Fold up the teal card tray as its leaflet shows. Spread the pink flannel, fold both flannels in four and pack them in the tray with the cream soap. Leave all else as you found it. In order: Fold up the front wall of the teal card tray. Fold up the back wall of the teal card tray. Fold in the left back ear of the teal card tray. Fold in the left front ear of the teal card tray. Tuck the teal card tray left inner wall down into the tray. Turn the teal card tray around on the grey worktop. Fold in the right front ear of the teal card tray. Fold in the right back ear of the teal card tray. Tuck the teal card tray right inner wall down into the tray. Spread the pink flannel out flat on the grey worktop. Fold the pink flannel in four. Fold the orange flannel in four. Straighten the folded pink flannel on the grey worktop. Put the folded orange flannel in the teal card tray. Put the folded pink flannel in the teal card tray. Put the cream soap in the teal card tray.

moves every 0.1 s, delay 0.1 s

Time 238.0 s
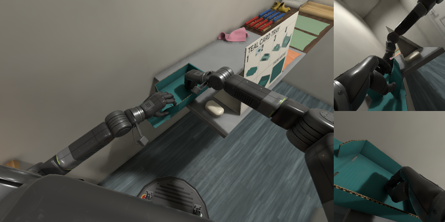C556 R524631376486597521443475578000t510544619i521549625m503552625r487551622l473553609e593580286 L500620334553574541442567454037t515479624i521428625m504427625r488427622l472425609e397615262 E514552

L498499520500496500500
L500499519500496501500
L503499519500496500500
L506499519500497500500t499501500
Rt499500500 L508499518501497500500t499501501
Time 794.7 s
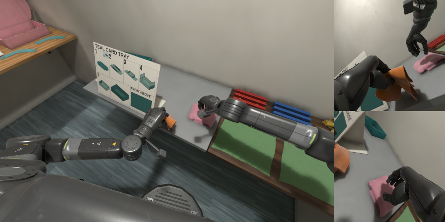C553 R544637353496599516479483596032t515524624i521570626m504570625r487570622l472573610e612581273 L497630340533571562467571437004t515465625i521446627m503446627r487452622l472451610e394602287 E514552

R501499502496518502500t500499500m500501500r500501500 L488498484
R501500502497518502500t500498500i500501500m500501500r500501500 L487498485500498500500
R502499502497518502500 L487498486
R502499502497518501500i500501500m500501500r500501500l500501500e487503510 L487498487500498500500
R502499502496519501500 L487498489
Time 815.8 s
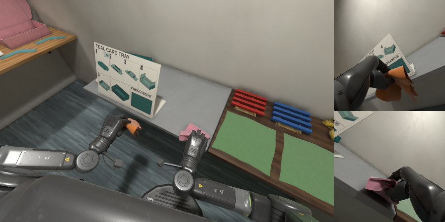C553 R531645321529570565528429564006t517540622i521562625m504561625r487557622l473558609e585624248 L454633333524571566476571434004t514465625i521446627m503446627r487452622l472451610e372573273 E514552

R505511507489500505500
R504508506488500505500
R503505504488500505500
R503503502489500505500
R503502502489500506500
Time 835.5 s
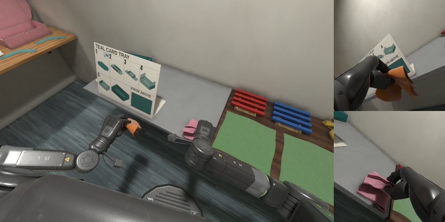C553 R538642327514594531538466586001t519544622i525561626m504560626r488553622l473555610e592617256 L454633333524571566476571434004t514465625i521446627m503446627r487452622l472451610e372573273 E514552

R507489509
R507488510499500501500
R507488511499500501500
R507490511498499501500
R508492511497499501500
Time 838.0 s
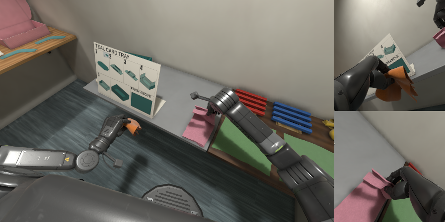C553 R552637350498600495534505594001t519543623i525560626m503558625r488552622l473554609e596604271 L454633333524571566476571433004t514465625i521446627m503446627r487452622l472451610e372573273 E514552

R507508510495498502500
R507509509495498502500
R506509508495498502500m501490496
R505507507496499501500
R504504505497499501500
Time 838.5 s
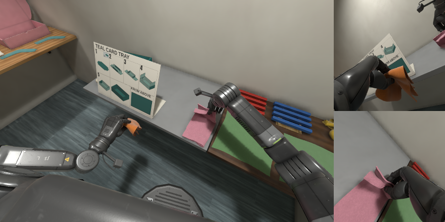C553 R555641355495599486531515594001t519543623i525560626m503558625r488552622l473554609e594602273 L454633333524571566476571433004t514465625i521446627m503446627r487452622l472451610e372573273 E514552

Ri495478491
hold
hold
Rt499531483r500499500
Ri490481492l500499500
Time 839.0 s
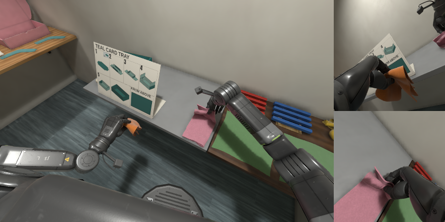C553 R556642356495598483530517594000t521542623i530557626m503556625r488552622l473554609e594602275 L454633333524571566476571433004t514465625i521446627m503446627r487452622l472451610e372573273 E514552

hold
hold
hold
Ri493479491
hold
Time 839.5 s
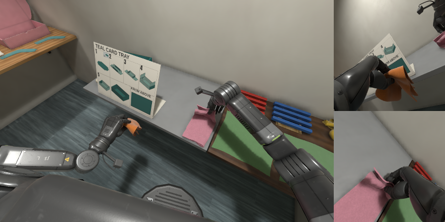C553 R556642356495598483530517594000t519543623i527559626m503556625r488551622l473553609e594602275 L454633333524571566476571433004t514465625i521446627m503446627r487452622l472451610e372573273 E514552

hold
hold
Ri490481492
hold
hold
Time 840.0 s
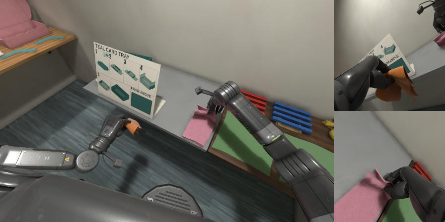C553 R556642356495598483530517594000t519543623i527559626m503556625r488551622l473553609e594602275 L454633333524571566476571433004t514465625i521446627m503446627r487452622l472451610e372573273 E514552

Ri494478491
hold
hold
Ri504475490
hold
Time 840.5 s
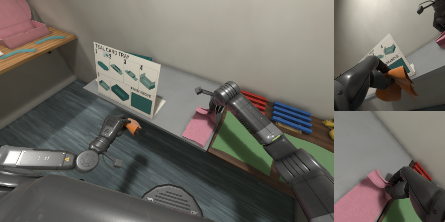C553 R556642356495598483530517594000t516544623i516561626m503555625r488551622l473553609e594602275 L454633333524571566476571433004t514465625i521446627m503446627r487452622l472451610e372573273 E514552

hold
hold
Rm501492496
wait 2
R499497497502501499500
R498494495503501499500
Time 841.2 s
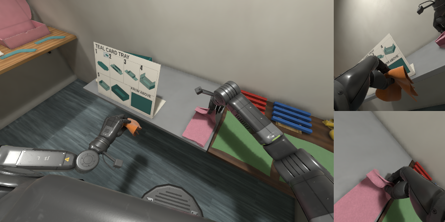C553 R556642356495598483530517594000t519544623i521561627m503555625r488551622l473553609e594602275 L454633333524571566476571433004t514465625i521446627m503446627r487452622l472451610e372573273 E514552

R496490492505501498500
R496488490506502498500
R495489489507502498500
R495491489507502498500
R494493489508501497500
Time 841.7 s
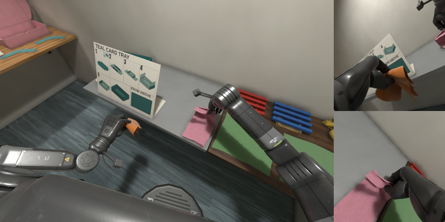C553 R554638353497600491533510594000t519544623i521561627m503556625r488551622l473553609e595603272 L454633333524571566476571433004t514465625i521446627m503446627r487452622l472451610e372573273 E514552

R494494489508501497500t501529484
R494496488508501497500
R494496488507501497500
R494496489507501497500
R495497489507502497500e502504493
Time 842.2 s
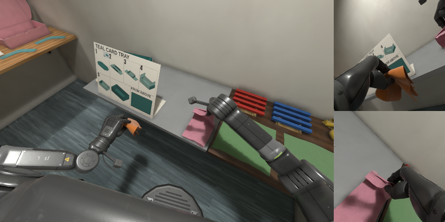C553 R551636348502600505535494594000t519544623i521561627m503556625r488551622l473553609e596606267 L454633333524571566476571433004t514465625i521446627m503446627r487452622l472451610e372573273 E514552

R495498489507502497500e502504493
R495499489508501497500e502504493
R494499489508501497500
R495500489508501497500
R495500490507501497500
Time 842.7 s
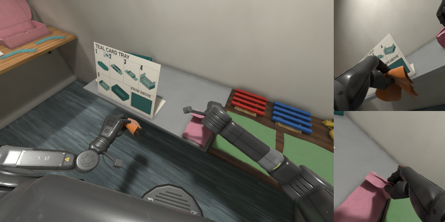C553 R548635343508598518536480591000t519545622i522562627m503556625r488551622l473553609e597609264 L454633333524571566476571433004t514465625i521446627m503446627r487452622l472451610e372573273 E514552

R495502490507501497500
R495503490507501497500
R494504490508501497500
R495504490508501497500
R495504490508501497500
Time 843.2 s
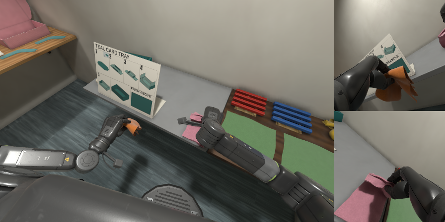C553 R545636339513594530536467587000t519545622i522562627m503556625r488551622l473553609e596612260 L454633333524571566476571434004t514465625i521446627m503446627r487452622l472451610e372573273 E514552

R495505491507501497500
R495505491507501497500
R496506491507501497500
R496506492508501497500
R496507492508500497500
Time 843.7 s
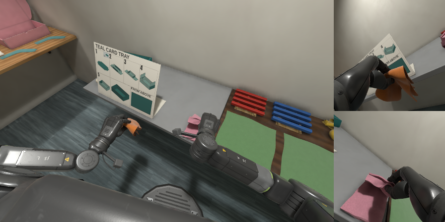C553 R543638335518589541536455582000t519545622i522562627m503556625r488551622l473553609e594615256 L454633333524571566476571434004t514465625i521446627m503446627r487452622l472451610e372573273 E514552

R496507492508500497500
R497507493507500497500
R497509493507500496500
R497509493508500496500e497503496
R496511493508500497500
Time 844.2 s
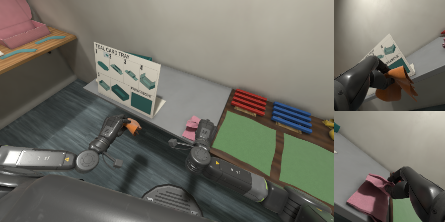C553 R541641331523582552533443575000t519546622i522562627m503557625r488551622l473553609e593618252 L454633333524571566476571434004t514465625i521446627m503446627r487452622l472451610e372573273 E514552

R496511493508500497500
R496513492507500497500
R497511493506500497500
R498509495504500498500
Rt501527485
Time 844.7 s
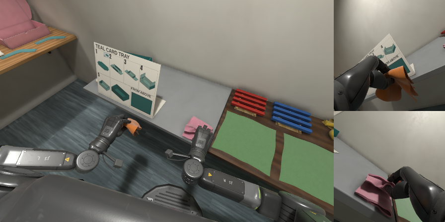C553 R539646328528573562530432567000t519546622i522562627m503557625r488551622l473553609e591621249 L454633333524571566476571434004t514465625i521446627m503446627r487452622l472451610e372573273 E514552

R500502499501500500500
hold
R501500500
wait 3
R501499501
hold
hold
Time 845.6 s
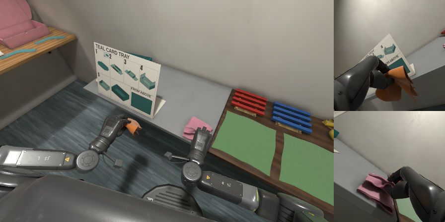C553 R538648328528572564529430566000t519546622i522562627m503557625r488551622l473553609e590621249 L454633333524571566476571434004t514465625i521446627m503446627r487452622l472451610e372573273 E514552

R501500501
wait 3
R501500499499500501500
R500501498498500501500
R500502497497500501500
R499502498497500501500
R499502498497500502500
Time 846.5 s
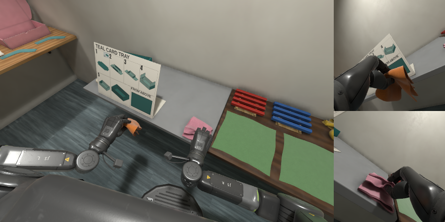C553 R538648327527574562530433568000t519546622i522562627m503557625r488551622l473553609e590621249 L454633333524571566476571434004t514465625i521446627m503446627r487452622l472451610e372573273 E514552

R500502498497500502500
hold
R501500499
hold
hold
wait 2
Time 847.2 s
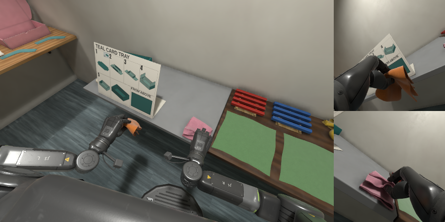C553 R538649326526576559531435570000t519546622i522562627m503557625r488551622l473553609e590622248 L454633333524571566476571434004t514465625i521446627m503446627r487452622l472451610e372573273 E514552

R501499500499500501500
R500498499497500501500t500519491i498479492m501493496r500502500l499502500
R500498499497500501500t498502499i499489496m501499499r500506500l500505500
R500498499497500501500t497491502i500495498m501501500r500507500l499507500
R500498499497500502500t496486502i500499498m501505500r500509500l500508500
R500498498497500502500i500496498m500502500r500504500l500504500
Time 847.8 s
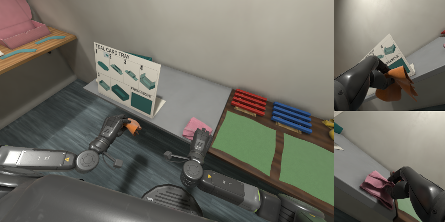C553 R537649325525579556532438572002t518542623i521562627m504557625r488556621l473557609e590622248 L454633333524571566476571434004t514465625i521446627m503446627r487452622l472451610e372573273 E514552

R500499498497500501500t497488501i500503499m500506500r500507500l500507500
R501499498497500501500t499496500i500502500m500502500r500503500l500504500
R501498499497500501500t500496500i500506500m500506500r500506500l500507500
R501498499497500502500t501500500i500503501m500502500r500502500l500503500
R500498499497500502500t501496500i500506500m500506500r500505500l500506500
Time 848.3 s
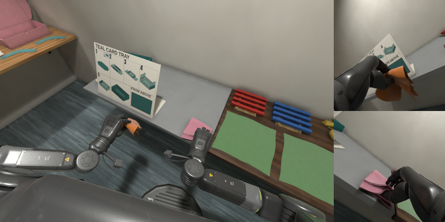C553 R537648324523582552533443575020t514528624i521563625m504563625r488564621l472566609e590621248 L454633333524571566476571434004t514465625i521446627m503446627r487452622l472451610e372573273 E514552

R500498499496500502500t501499500i500502500m500502500r500502500l500502500
R500498499t500495500i500506500m500506500r500506500l500505500
R500498499497500501500t500499500i500502500m500501500r500502500l500501500e500498504
R500499499497500501500t500494500i500506500m500506500r500506500l500506500
R500498499497500502500t500498500i500501500m500501500r500501500l500502500
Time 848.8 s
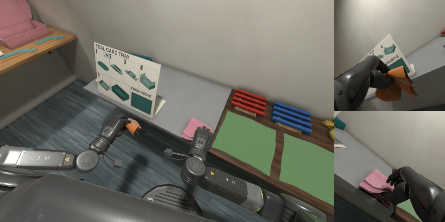C553 R536647323521585548534448578030t515524624i521570625m504570625r487570622l473572610e591621248 L454633333524571566476571434004t514465625i521446627m503446627r487452622l472451610e372573273 E514552

R501498499497500502500t500494500i500506500m500506500r500506500l500506500
R501498499497500502500t500498500i500501500m500501500r500501500l500501500
R500499499496500501500t500494500i500506500m500506500r500506500l500506500
R500499499497500501500t500498500i500501500m500501500r500501500l500501500
R500499499497500501500t500493500i500506500m500506500r500506500l500506500
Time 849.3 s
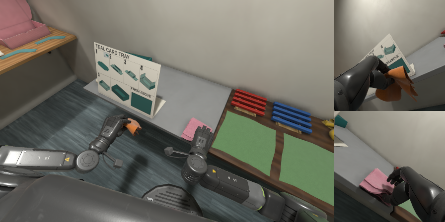C553 R536647323519588543536453581040t515519624i521575625m504575626r487575622l473577610e591621249 L454633333524571566476571434004t514465625i521446627m503446627r487452622l472451610e372573273 E514552

R501499499497500502500t500498500i500501500m500501500r500501500l500501500
R501499499497500502500t500494500i500507500m500507500r500507500l500506500
R500499499497500501500t500499500i500502500m500502500r500502500l500501499
R500499499497500501500t500494500i500507500m500507500r500507500l500506499
R500499499497500501500
